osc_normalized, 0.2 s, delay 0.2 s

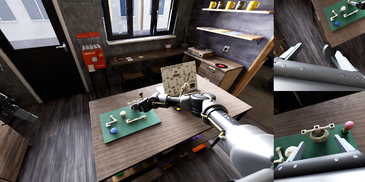R 718 -180 86, 70 10 -71, 14 -99 0, 96. L 457 298 442, 23 -13 -96, -50 -86 0, 110. Base. Camera 133 -23 731, 75 -20 -63, -26 -97 0

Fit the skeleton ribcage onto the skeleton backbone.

[0.070, 0.012, -0.069, 0.000, 0.000, -0.007, -0.74, 0.000, 0.000, 0.000, 0.000, 0.000, 0.000, -1.00, 0.000, 0.000, 0.000]
